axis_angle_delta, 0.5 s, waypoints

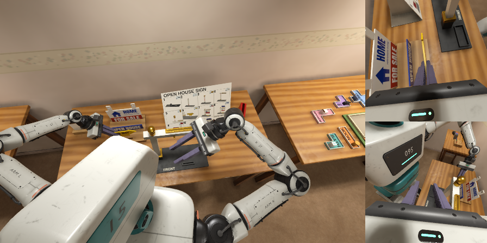R 282 -84 378, -33 70 -63, 90 43 1, 46. L 452 285 109, 13 -50 -85, -97 -25 1, 4. Base. Camera 67 -122 1008, 50 4 -87, 11 -99 2

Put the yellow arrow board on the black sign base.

right position: 0.7 8.2 3.6; rotation: -0.29 -0.30 0.91 31.5; gripper: 3.5
left position: -6.2 -1.2 12.1; rotation: -0.24 -0.04 -0.97 10.1; gripper: 0.0
base: 0.0 0.0 0.0
